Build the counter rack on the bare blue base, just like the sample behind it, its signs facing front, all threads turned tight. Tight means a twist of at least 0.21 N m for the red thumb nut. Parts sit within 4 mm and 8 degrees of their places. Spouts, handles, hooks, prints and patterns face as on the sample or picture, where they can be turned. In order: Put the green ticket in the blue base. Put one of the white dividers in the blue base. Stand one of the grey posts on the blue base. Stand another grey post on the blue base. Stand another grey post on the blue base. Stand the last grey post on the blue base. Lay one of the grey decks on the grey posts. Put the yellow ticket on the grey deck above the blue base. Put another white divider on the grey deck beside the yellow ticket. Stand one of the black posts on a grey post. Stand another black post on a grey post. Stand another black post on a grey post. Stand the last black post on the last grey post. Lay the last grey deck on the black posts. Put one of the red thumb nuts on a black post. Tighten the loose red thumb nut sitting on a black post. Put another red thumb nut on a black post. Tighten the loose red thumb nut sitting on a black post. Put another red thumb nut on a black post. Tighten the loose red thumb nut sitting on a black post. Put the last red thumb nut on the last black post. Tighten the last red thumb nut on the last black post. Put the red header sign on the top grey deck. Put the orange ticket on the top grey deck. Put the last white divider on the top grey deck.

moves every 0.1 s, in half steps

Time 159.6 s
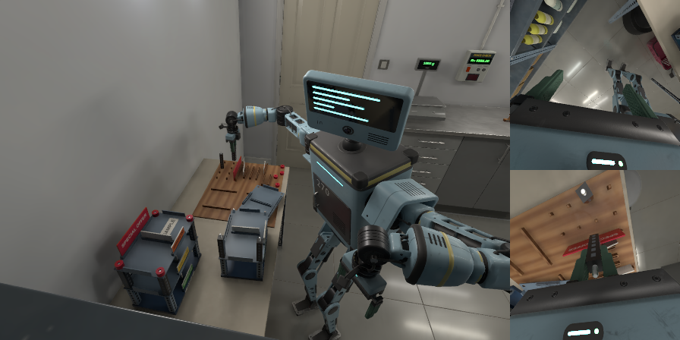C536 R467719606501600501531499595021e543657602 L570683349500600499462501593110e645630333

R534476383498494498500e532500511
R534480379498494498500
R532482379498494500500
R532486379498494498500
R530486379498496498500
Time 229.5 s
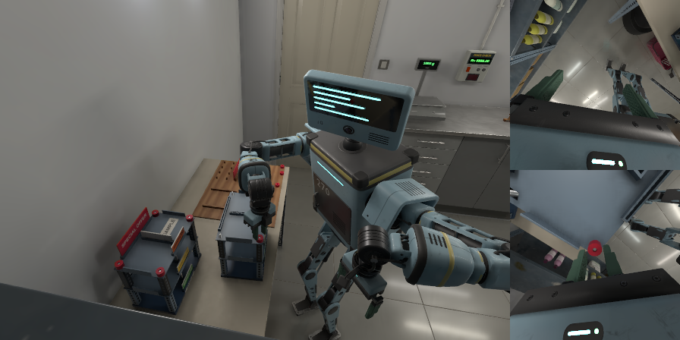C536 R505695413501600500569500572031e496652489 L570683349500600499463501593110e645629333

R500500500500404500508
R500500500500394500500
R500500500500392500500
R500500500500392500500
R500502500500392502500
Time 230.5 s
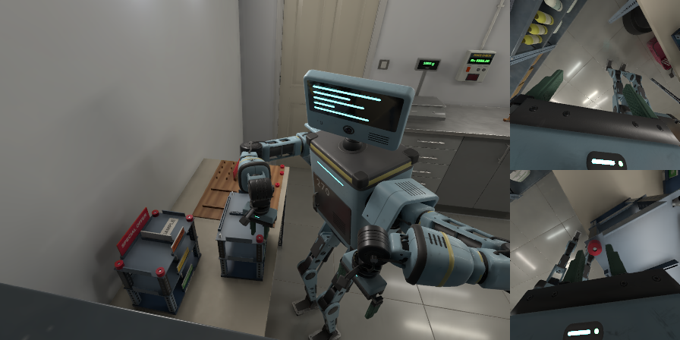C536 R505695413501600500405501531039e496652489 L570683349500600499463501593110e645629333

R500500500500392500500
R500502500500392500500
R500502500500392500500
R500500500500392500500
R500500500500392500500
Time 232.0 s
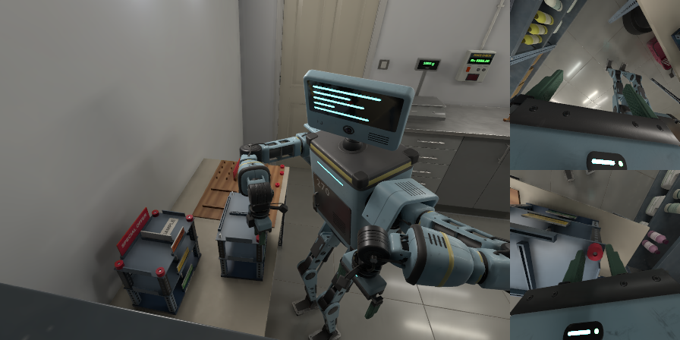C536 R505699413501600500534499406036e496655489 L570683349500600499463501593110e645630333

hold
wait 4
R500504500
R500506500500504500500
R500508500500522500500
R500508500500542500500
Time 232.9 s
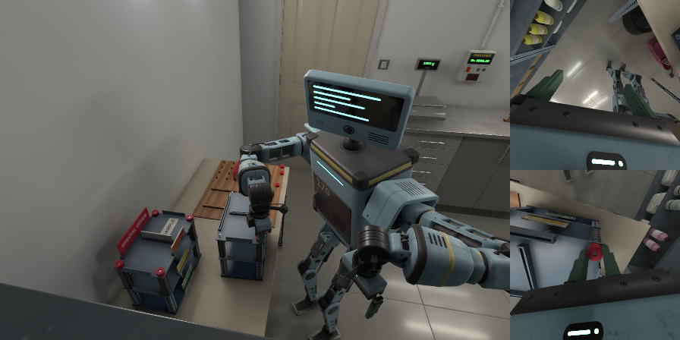C536 R505699413500600500528500404026e496655489 L570683349500600499463501593110e645629333

R500508500500568500500
R500508500500588498500
R500508500500596498500
R500508500500598500500
R500508500500598500500
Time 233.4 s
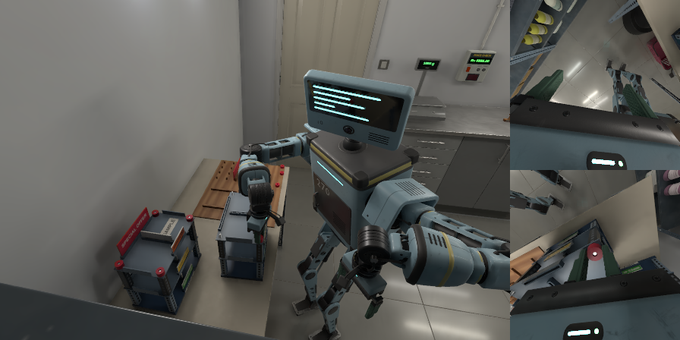C536 R505699413500600500452500412026e496655489 L570683349500600499463501593110e645629333

R500508500500600500500
R500508500500600500500e500514500
R500508500500598500500
R500508498500598500500
R500508498500600500500
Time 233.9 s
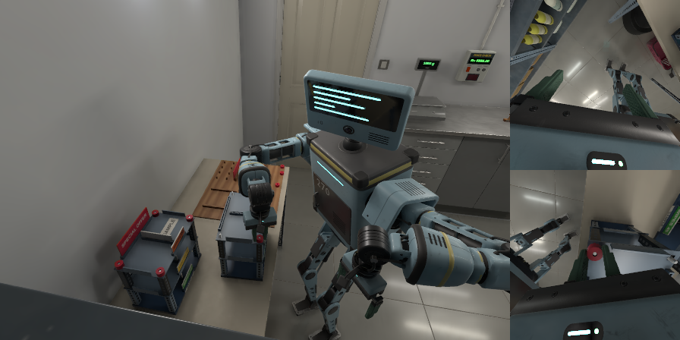C536 R505699413501600501401501486026e496657489 L570683349500600499463501593110e645629333

R500508500498600500500
R498508500498596500500
R498508498500582500500
R498508500500566500500
R498508500500552500500
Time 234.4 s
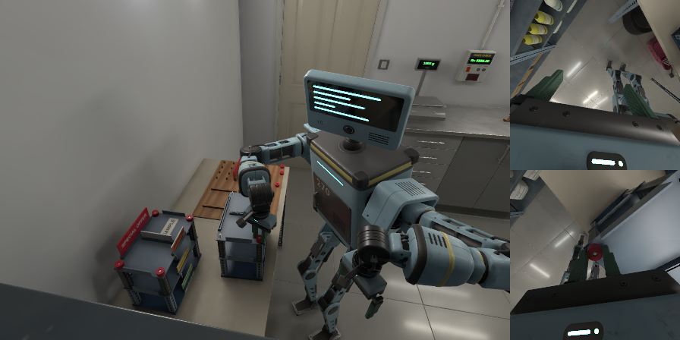C536 R505700413501600500421500561026e496657489 L570683349500600499463501593110e645629333

R498508500500542500500
R498508500500538500500
R498508500500538500500
R498508500500538500500
R498508500500538500500
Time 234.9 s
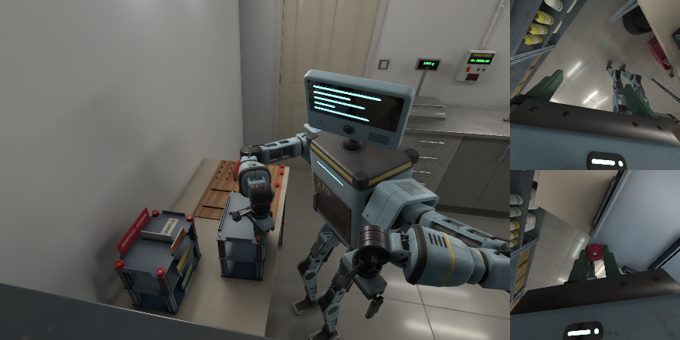C536 R505700413500600500445500584026e496657489 L570683349500600499463501593110e645629333

R498508500500538500500
R498508500500538500500
R498508500500538498500
R498508500500538498500
R498508500500528500500
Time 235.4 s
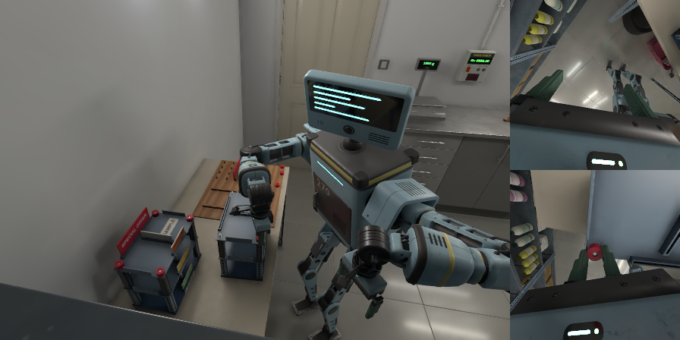C536 R505700413501600500480500598026e496657489 L570683349500600499463501593110e645629333

R498500500500494500500
hold
hold
hold
hold
R500502500500510500500
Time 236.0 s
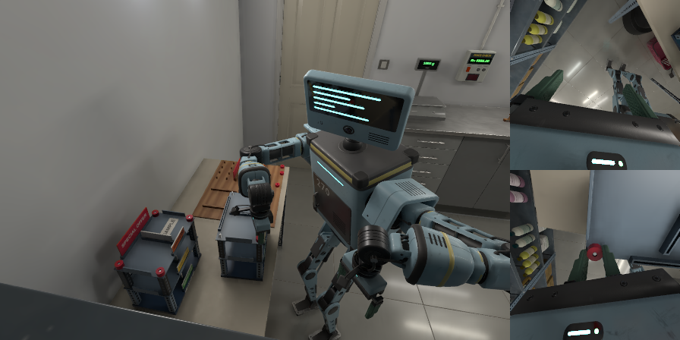C536 R505700413501600500478500597026e496657489 L570683349500600499463501593110e645630333

R500504500500518500500
R500504500500518500500
R500504500500512500500
hold
R500504500500504500500
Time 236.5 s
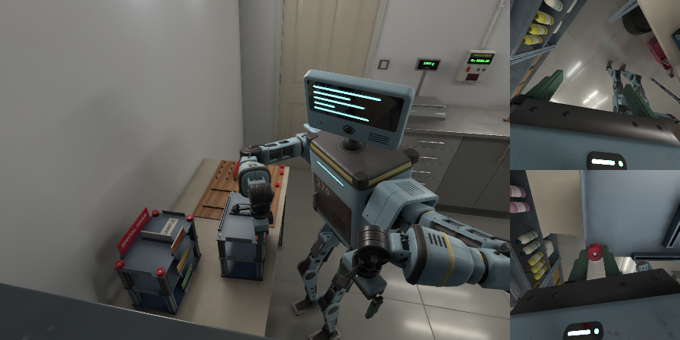C536 R505700413501600500488500599026e496657489 L570683349500600499463501593110e645629333

hold
hold
R498504500500510500500
R498504500500520500500
R500504500500520500500
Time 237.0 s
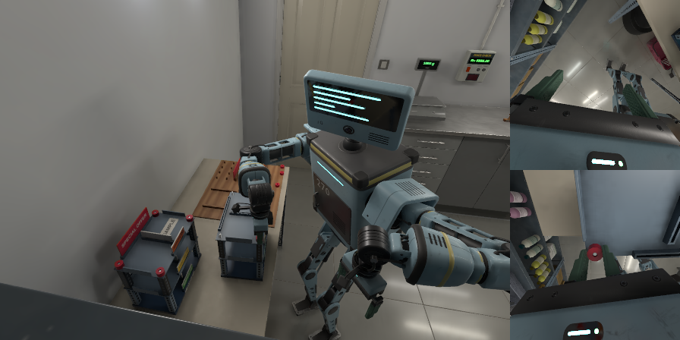C536 R505700413500600500496500600026e496657489 L570683349500600499462501593110e645629333

R500504500500512500500
R500504500500506498500
hold
hold
R500504500500512500500
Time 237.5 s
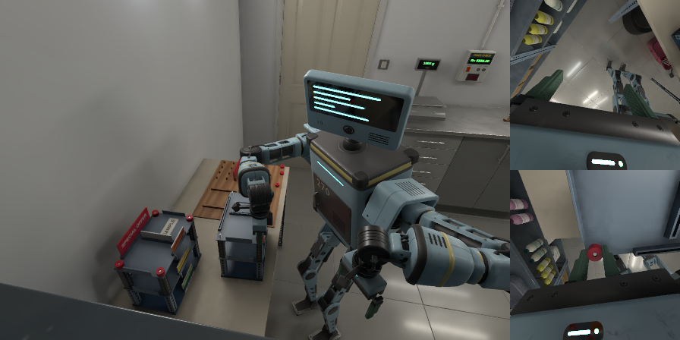C536 R505700413501600500502500600025e496658489 L570683349500600499463501593110e645629333

R500504500500520500500
R500504500500518500500
R500504500500514500500
hold
hold
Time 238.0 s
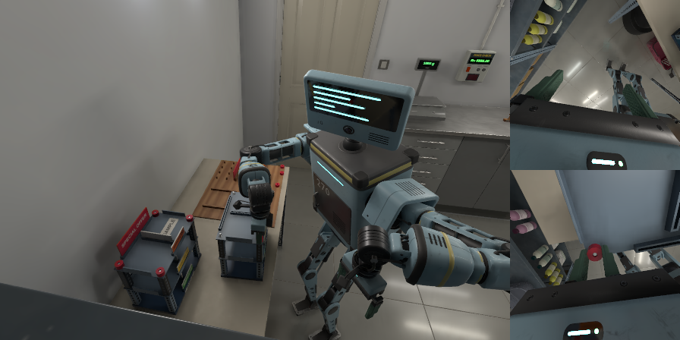C536 R505700413501600500514500599025e496658489 L570683349500600499463501593110e645629333

R500500500500500500500
hold
hold
hold
R500500500500502500510
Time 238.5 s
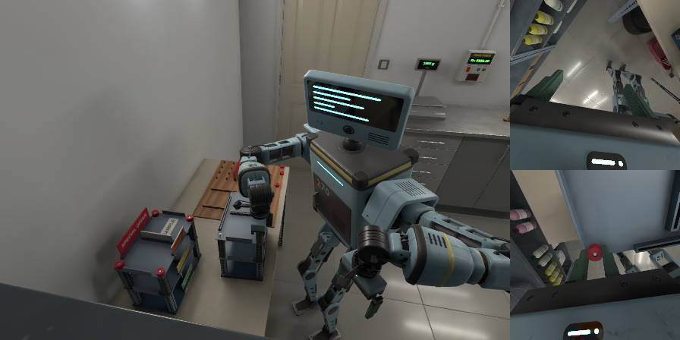C536 R505700413501600500513500599025e496658489 L570683349500600499463501593110e645630333

R500500500500502500508
R500500500500500500500
hold
hold
hold
R500494500500502500500
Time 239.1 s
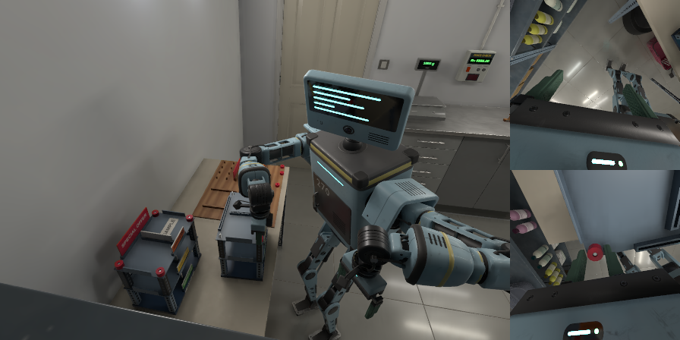C536 R505699413501600500514500599033e496658489 L570683349500600499463501593110e645629333

R500484502500504500500e500478502
R498470506e498462506
R492462514500500500506e496464514
R481464536500498500500e489470534
R469468559500496500500e481464560
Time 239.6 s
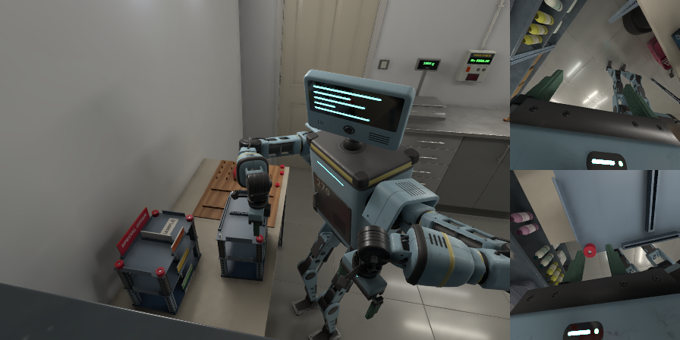C536 R502691419500600500514500599039e495650493 L570683349500600499463501593110e645629333

R459478583500488498500e475474582
R452482601500480498500
R448486609500474500500
R448494609502470500500
R452500611502466500500e498494608
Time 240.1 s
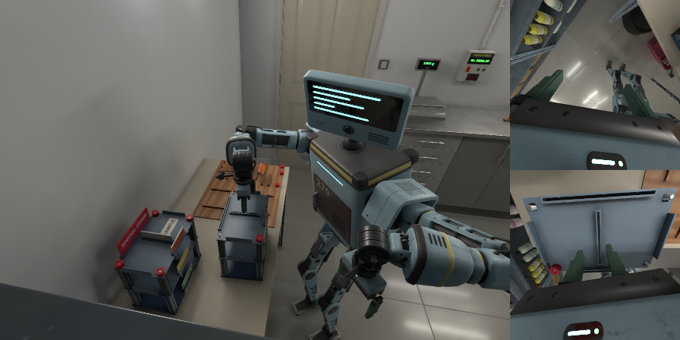C536 R489688447501600500492500600039e489647519 L570683349500600499463501593110e645630333

R458502613500466500500e506488614
R466504617500466500500e512500612
R474510618502464500500e518514610
R482510620502464500500
R492512620502464500500
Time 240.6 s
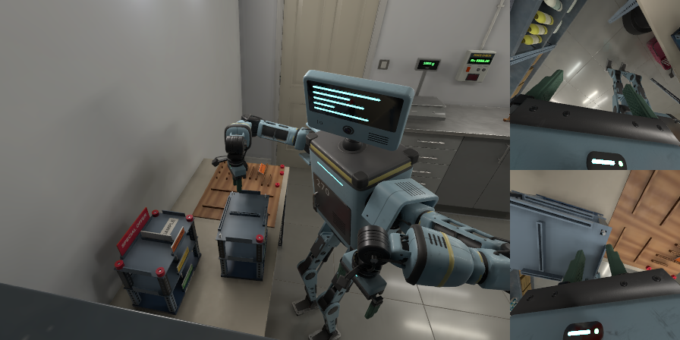C536 R481689479501600500459500591039e494648551 L570683349500600499462501593110e645630333

R498516620500464500500
R504518620500466500500
R510522620502466498500
R514522618502464498500
R518524618500466500500
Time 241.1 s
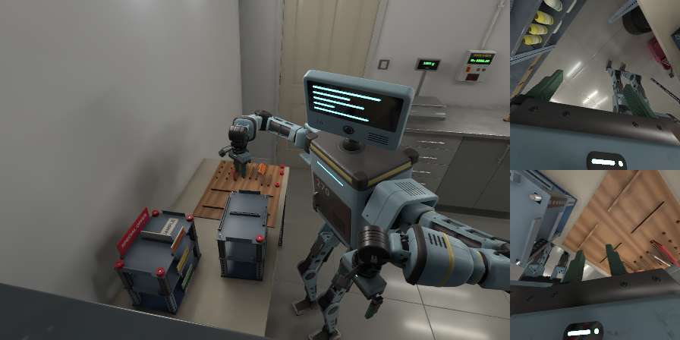C536 R483695512501600500432501573039e510654579 L570683349500600499462501593110e645630333

R524526618500466500500
R526526616500466500500
R526526616502466500500
R528528616502466500500
R532530614500466500500
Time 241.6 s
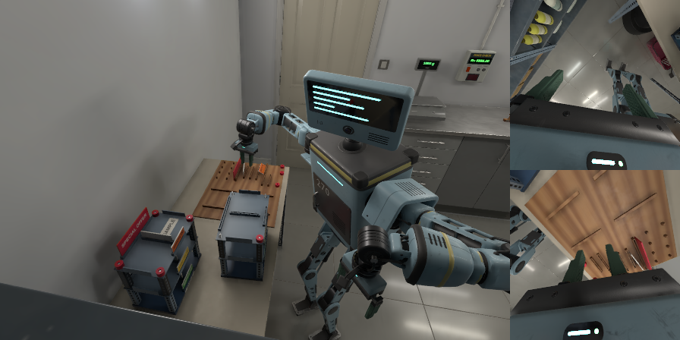C536 R490702544501600500412501548039e538657600 L570683349500600499462501593110e645630333

R538534611500464500500
R542536607502464500500e610500528
R546540603502462500500e606502518
R550544599500462500500e606500510
R558550595500462500500e604496502
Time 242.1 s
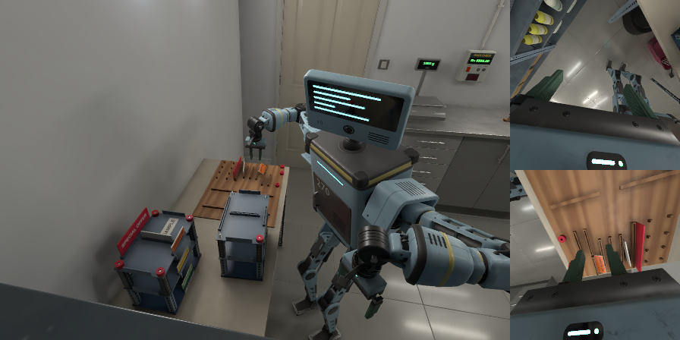C536 R503713573501600500401501515039e569656607 L570683349500600499463501593110e645629333

R565554587500462500500e600496494
R573560575502462500500e596494488
R579566563502464500500e592494485
R585568551500466500500e588496481
R589570543500468500500e582496475
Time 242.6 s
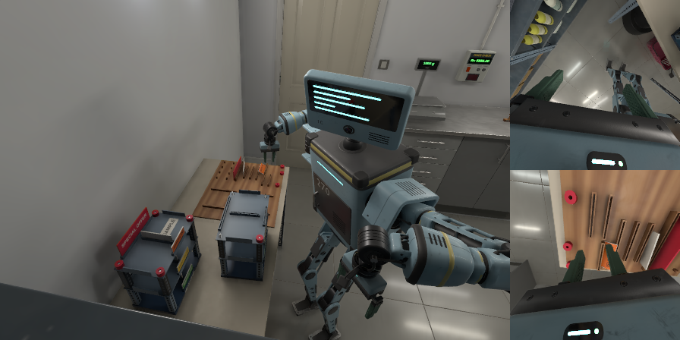C536 R525731591500600500402500481039e595655604 L570683349500600499463501593110e645629333

R587570537500474500500
R579566531500482500500e544470479
R564556525502490500500e514452490
R548546521e494452498
R530532514e486468502
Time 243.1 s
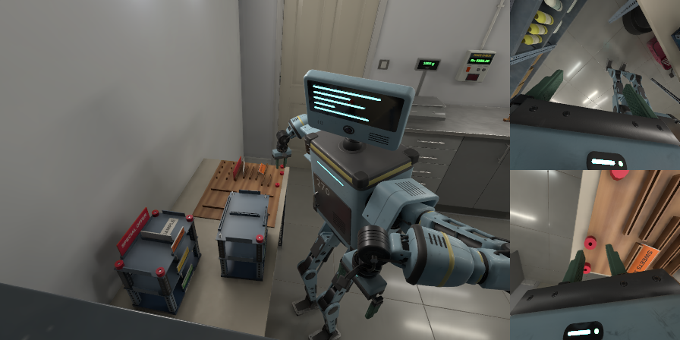C536 R542745598500600501405501470039e605647600 L570683349500600499463501593110e645630333

R516520506e488482502
R506510502
hold
hold
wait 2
R500508500500508500500e486492504
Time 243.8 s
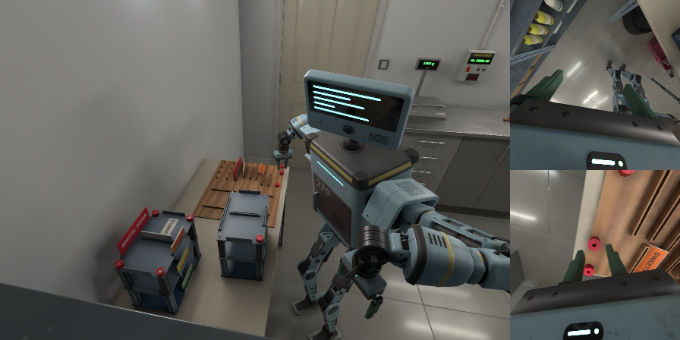C536 R544748599500600501405501470039e604644600 L570683349500600499463501593110e645629333

R500518500500514500500e470486508
R500530500500512500500e460488511
R500536500500506500500e458494513
R502530500e470502510
R502520500
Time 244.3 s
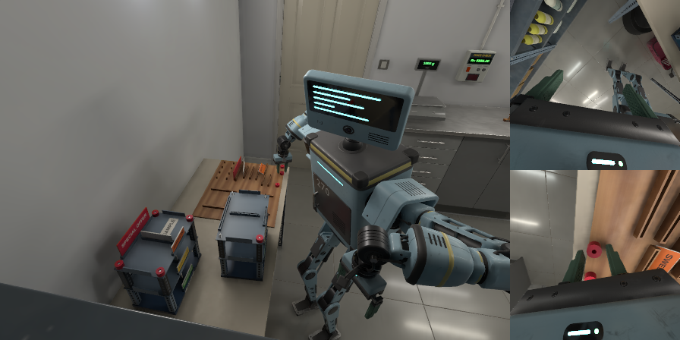C536 R544755599501600501403501478039e595642603 L570683349500600499463501593110e645629333

R502512500
hold
hold
hold
R500500500498502500461
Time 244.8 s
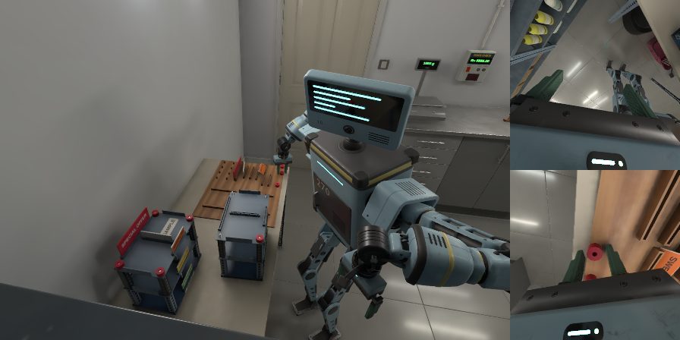C536 R544757599501600501403501478039e594643603 L570683349500600499463501593110e645629333

hold
R500500500500500500500
hold
hold
hold
R500488500
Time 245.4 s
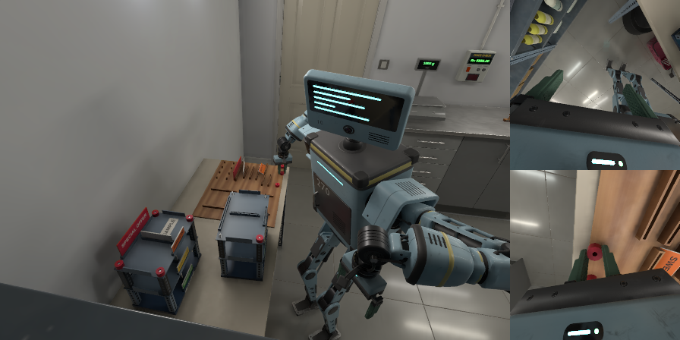C536 R544757599501600500402501478026e594643603 L570683349500600499463501593110e645629333

R498476500
R492458498
R482444494e514476490
R460436487500496500500e502482494
R434434479500492500500e480490502
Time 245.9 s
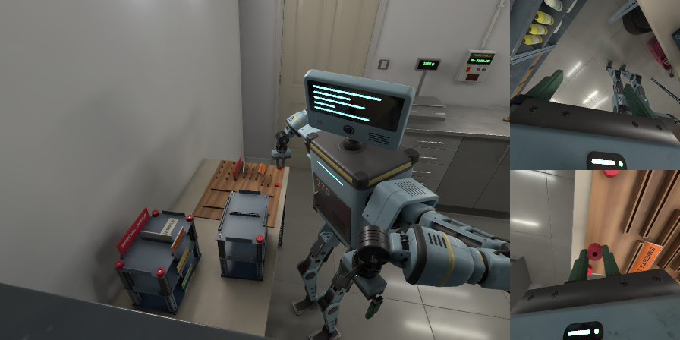C536 R540745597500600500403500477026e596638601 L570683349500600499463501593110e645629333

R412438473500484498500e456500511
R397444468500476500500e438510517
R393448458500466500500e428516519
R397450446500460500500e424522517
R409452429500458500500e420524511
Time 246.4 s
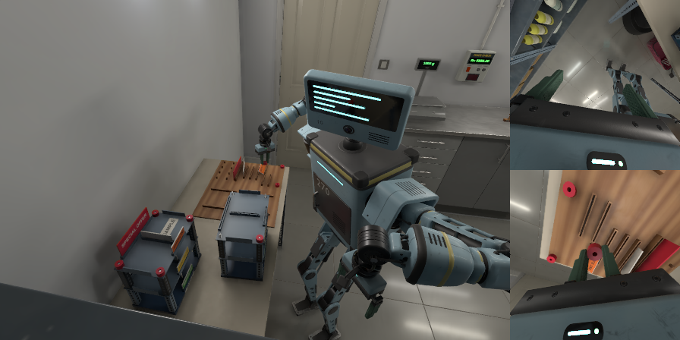C536 R513729587501600501412501453026e579640605 L570683349500600499463501593110e645629333

R419450417500458500500e422526507
R431450409500458500500e420530503
R438452403500458500500
R444452397498460500500
R450454393498460500500
